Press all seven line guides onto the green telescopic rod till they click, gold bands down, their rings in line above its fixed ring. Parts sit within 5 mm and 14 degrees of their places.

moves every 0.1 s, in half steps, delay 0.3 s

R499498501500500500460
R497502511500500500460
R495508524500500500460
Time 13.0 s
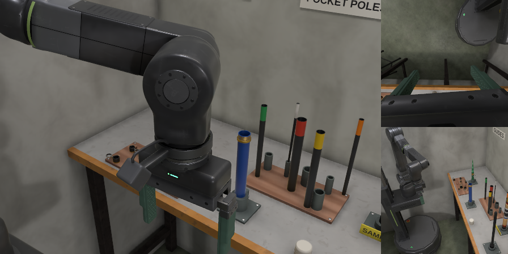C529 R499601351500600500415500553110e418512383

R492516547499504501500
R489524569499510501460
R486532586496516501460
R483536595493524504470
R481536602493530507500
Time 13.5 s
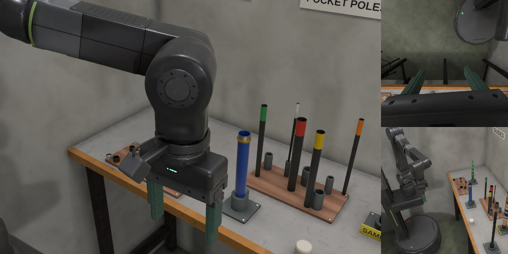C529 R498603359499600499417500555072e417511385

R483536603493532507500
R481538602494534508500
R481538602494536508500
R480538603494538511500
R480538603494538511500
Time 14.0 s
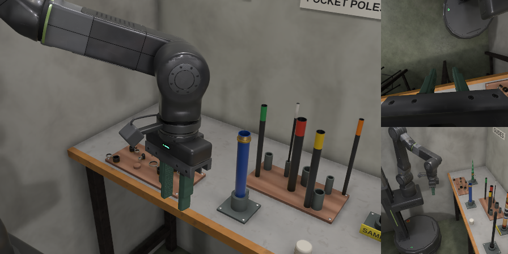C529 R494613385493600493433501574034e416511391

R481536602496540513500
R480536603497540511500
R481538604498540513500
R481538604498542513500
R483538603500542514500
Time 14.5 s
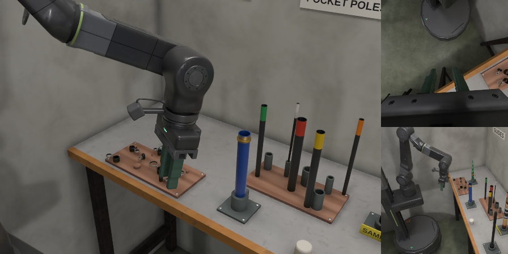C529 R489624413480598492464501593034e424514401

R481536604501542513500
R483538606503542514500
R483540606503542514500
R484540604504542513500
R483540603505542511500
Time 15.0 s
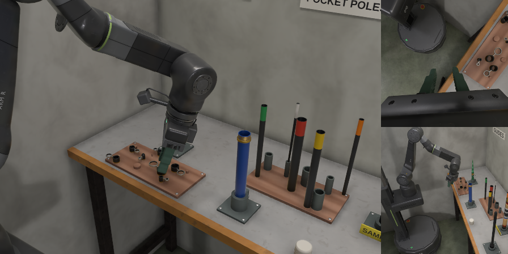C529 R484635442467594500503501600034e434521415

R484542602507540513500
R486542597508538511500
R490542582507532510500
R493540562506526506500
R497534540506518503500
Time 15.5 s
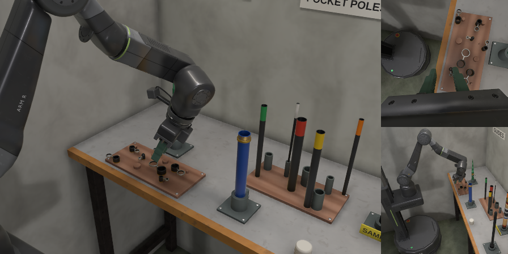C529 R479647471458589517540501592034e442529428

R497526520504508501500
R498516507
hold
hold
hold
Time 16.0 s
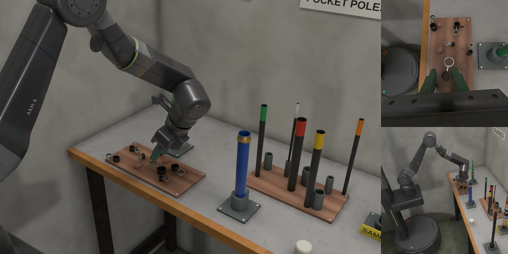C529 R478656483458587527555500584034e447536436

hold
hold
R499496499
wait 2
R499500499
R499510496
R500522494
R503534497
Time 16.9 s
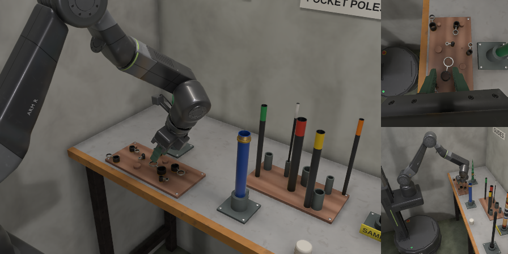C529 R478656484458587528555500584034e447536436

R503538500
R501534499
R499526499500502500500
R499518499
R499512499
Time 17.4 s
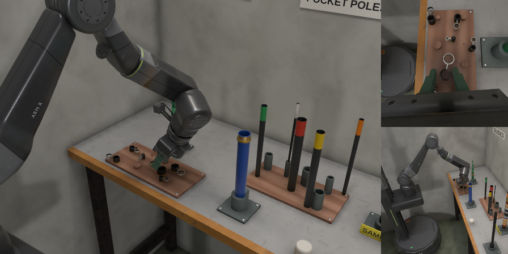C529 R479663483458587528555500584034e450540439

hold
hold
R497498500500500500466
hold
hold
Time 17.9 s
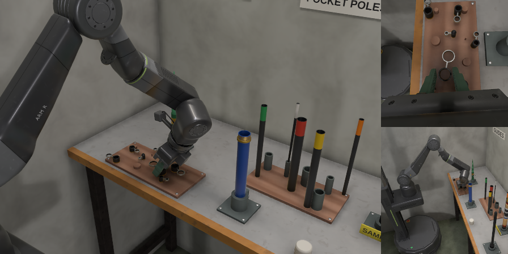C529 R479668483458587528555500583034e453543440

hold
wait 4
R499484499
R499466499500496500500
R497444500499484499500
R497428503500468497500
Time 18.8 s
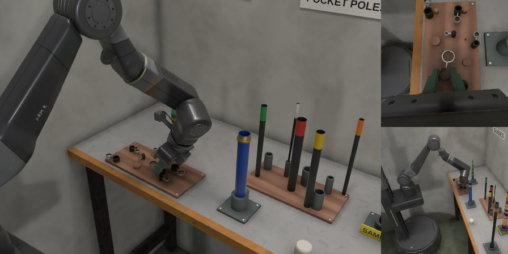C529 R479668483458586528555500583026e452543440

R497422506499444496500
R498424507497424494500
R498428510499414493500
R501432510499412493500
R501436510500412494500
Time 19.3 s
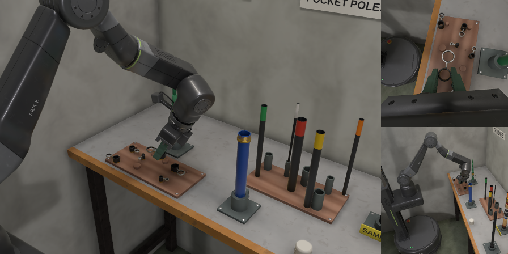C529 R479653484455588516533499594026e447537439

R504440513501412496500
R505442514500412497500
R508444517501412499500
R510446521500412500500
R511446523499412501500
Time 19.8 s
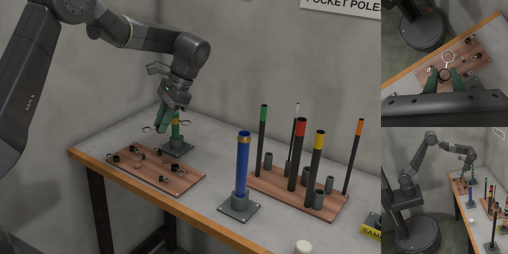C529 R480634487462590480452500588026e439537446

R511448526497412500500
R514448528497412500500
R515448533496412499500
R515448536496412499500
R515450538496412499500
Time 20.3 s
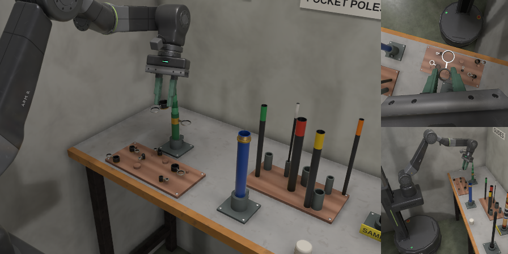C529 R483619493490590458403500522026e431538451

R516454543496412499500
R515462547496414496500
R513470548497422497500
R511480548497436497500
R511490545500450497500
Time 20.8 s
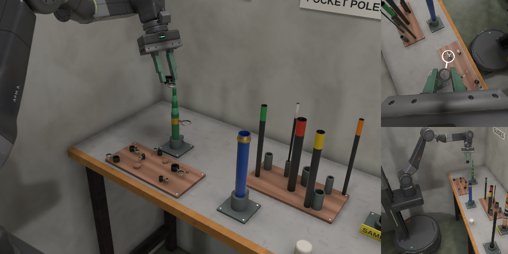C529 R487606504527588461418500442026e422534452

R507496535501470499500
R502498523501488499500
R500500511
hold
R500500497500500500500
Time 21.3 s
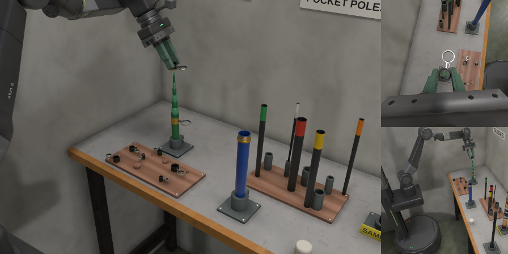C529 R490601517546587480460500408026e418532451

hold
R500500497
R501508496
R503522494
R501538496
R500552497
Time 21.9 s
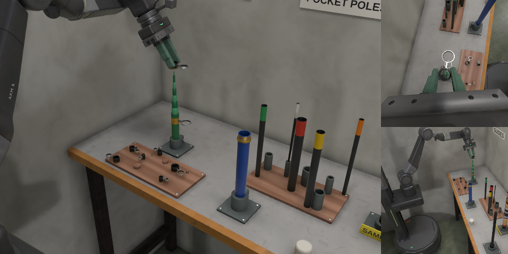C529 R490601518546587481462500408026e418533452

R499566499
R499574499
R499574499
R500566497
R500554497
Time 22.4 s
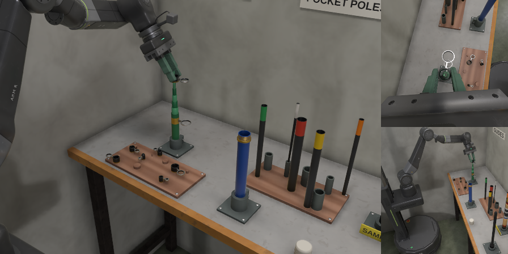C529 R491614518546586481461500408026e419535454

R499542499
R499528499
R499522499
R500522497
R500524497
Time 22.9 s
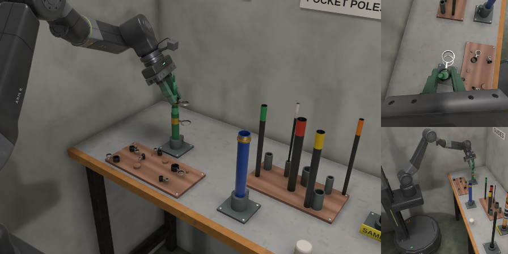C529 R491631518546586481461500408026e421540459

R500520497
R500516497
R500518497
R500524497
R500532497
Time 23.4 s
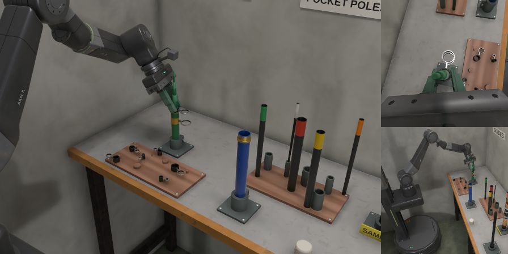C529 R491638518546587481462500408026e422542461

R500538497
R500538497
hold
hold
R500522497
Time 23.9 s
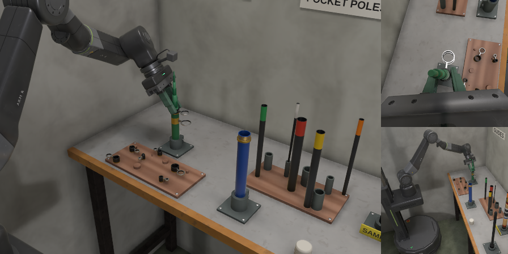C529 R491638518548586481462501408026e422543462

R500510497
R500502497
R500496497
R500494497
hold
hold
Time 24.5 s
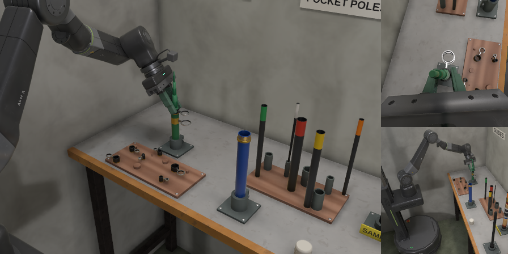C529 R491638518547586481461500408026e422543461

R500494497500500503512
hold
hold
hold
hold
R499502499500500500500
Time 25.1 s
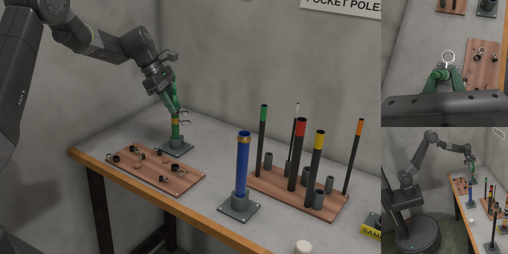C529 R491638518546586481461500408026e422542461

R493504501
R480506505501496501500
R467510504501492504500
R459516498503488506500
R458522482503490506500
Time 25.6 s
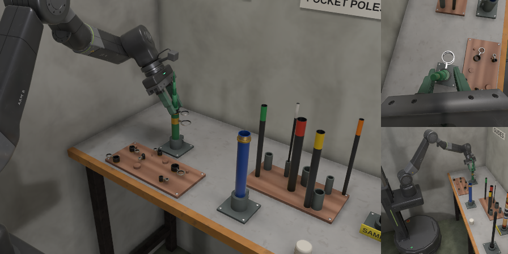C529 R490638518546587481462500408038e421542461

R465524461501498504500
R481528440500508503500
R500532422500520500500
R517536417499528499500
R528536420497530497500
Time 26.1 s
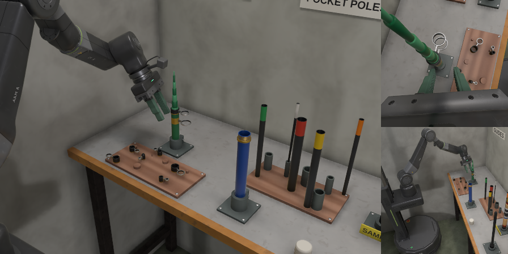C529 R481643515544589485468500405038e418538458

R532534427497532497500
R529532435499532496500
R526530447499526496500
R520528458499520499500
R513526470499514499500
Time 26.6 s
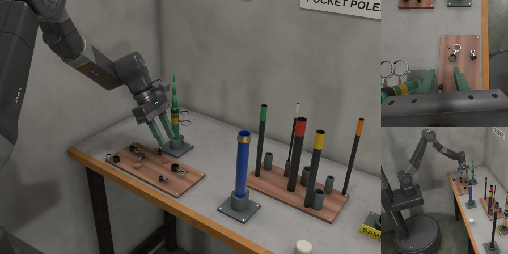C529 R485653494540588474446500416038e423538456

R507522485499508499500
R503512494
R500504497
hold
hold
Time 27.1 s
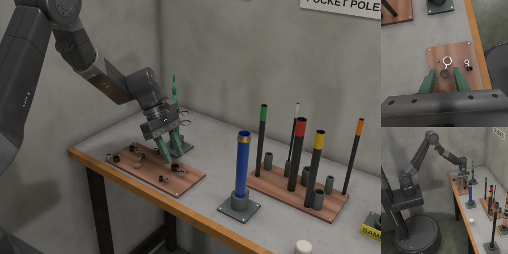C529 R491660485537587466432500427038e429542457

hold
R500510500
R503520500
R503526500
R500524500
R499518499
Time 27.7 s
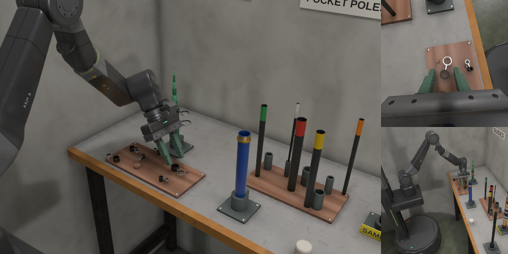C529 R491663485537587466432500427038e430544459

R499512499
hold
hold
R499498499500500500462
hold
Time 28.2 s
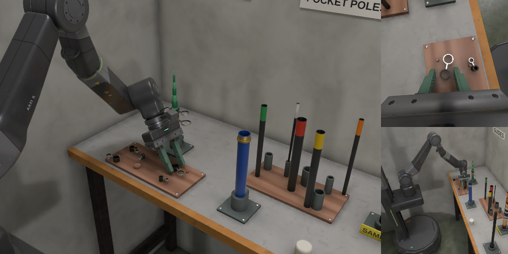C529 R491668485537587466432500427038e431547461

hold
hold
hold
hold
hold
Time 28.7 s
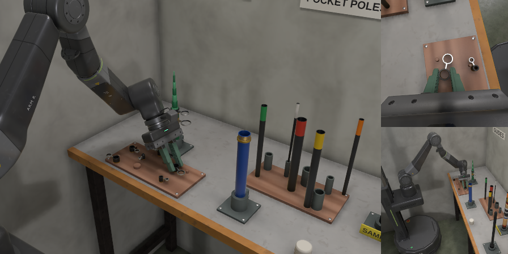C529 R491668485537587466432500427023e431547461

hold
R500484497
R499466499
R499442501500498500500
R498422507500494500500
R498406516500488500500
R498398524500484500500
R500396528500482500500
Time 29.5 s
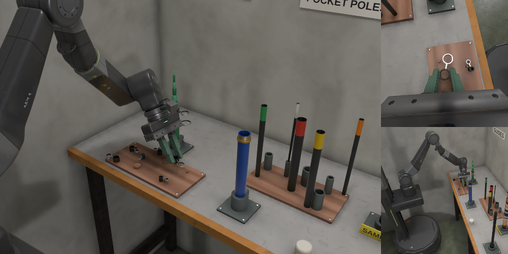C529 R491659485537587466433500426023e430543458

R500398531499480499500
R501398535499480499500
R502400540499482499500
R504402544501484499500
R502406548501486499500
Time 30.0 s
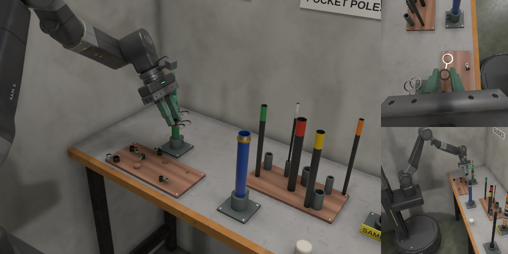C529 R491631493542586473446500416023e422531448

R503414552500490500500
R503426558500490500500
R499452559500492500500
R495476555501494501500
R495492541501496501500
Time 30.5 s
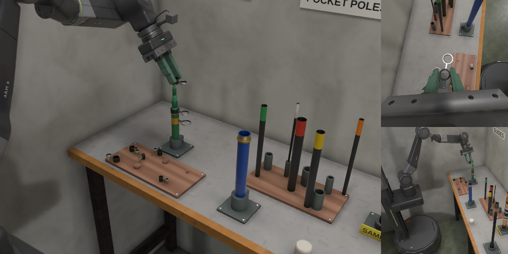C529 R492606507546586478457500410023e418528445

R497498523
R497500508
R499500501
hold
hold
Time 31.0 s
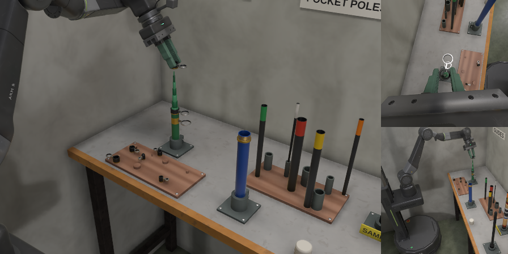C529 R491601518546587481461500408023e418533452

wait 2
R500510497
R500524497500498500500
R500542497
R497556497
R497568497
R499572499
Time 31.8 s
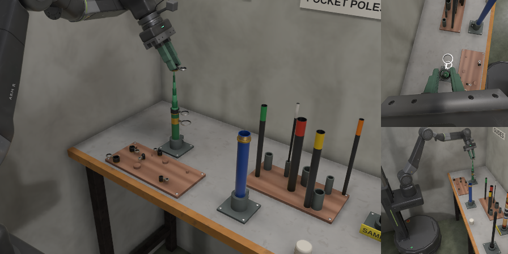C529 R491604518546587481462500408023e418534452

R500566497
R500552497
R499536499
R499524499
R500522497
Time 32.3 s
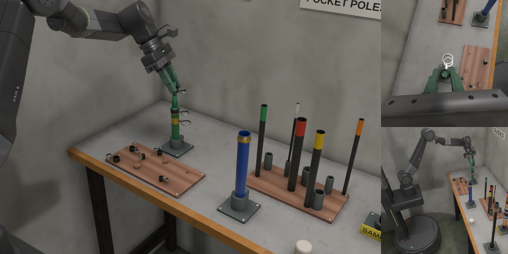C529 R491622518546587481462500407023e420537456

R500524497
R500522497
R501518499
R500520497
R500522497
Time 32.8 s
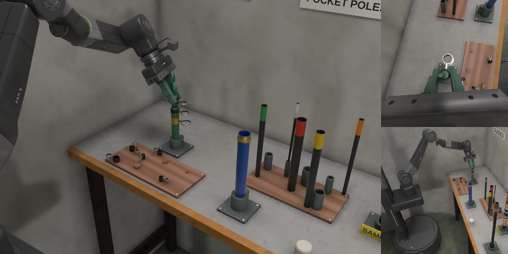C529 R491631518546587481462500407023e421540459

R500530497
R500538497
R500538497
hold
hold
